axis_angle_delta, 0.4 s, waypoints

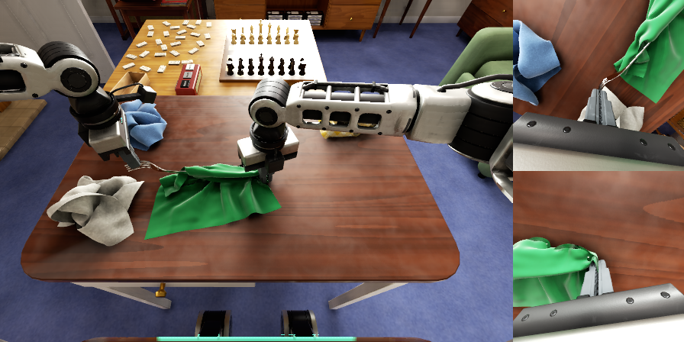R 417 -22 814, 0 1 -100, 35 -94 0, 3. L 423 266 865, 0 -1 -100, -92 -39 1, 2. Base. Head 0 54. Camera 112 0 1261, 58 0 -81, 0 -100 0

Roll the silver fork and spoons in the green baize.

right position: 0.1 -0.2 -0.4; rotation: -0.88 -0.16 -0.44 0.4; gripper: 0.0
left position: 0.2 0.2 0.0; rotation: 0.28 -0.01 -0.96 0.6; gripper: 0.0
base: 0.0 0.0 0.0
head: 0.1 0.1
